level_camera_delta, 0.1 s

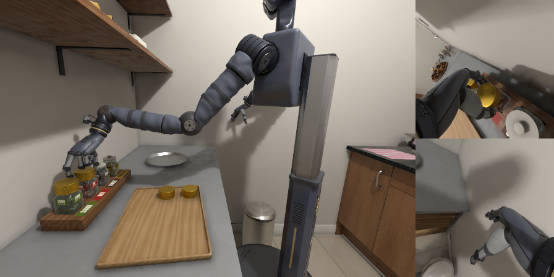R 236 174 1387, 0 100 0, -78 0 63, 96, tips 15 -12 123, 21 106 124, 4 106 125, -13 107 122, -28 104 102. L -428 268 612, 0 100 0, 40 0 92, 65, tips 15 -7 124, 24 -87 125, 6 -87 125, -10 -40 66, -21 -39 60. Base. Camera 395, 1 22 98, 100 -2 0

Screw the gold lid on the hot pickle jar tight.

R500500500 L500500501500502500491t500495500i500505500m500505500r500500500l500500500 B500500500
